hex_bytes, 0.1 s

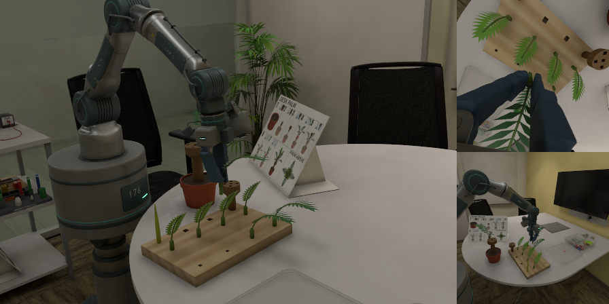R -44 446 1148, 6 100 -4, 48 0 88, 11. Base. Camera 652, -2 31 95, 100 5 0

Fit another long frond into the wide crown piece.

8B48E978B7FB7EB78FFFF800800800
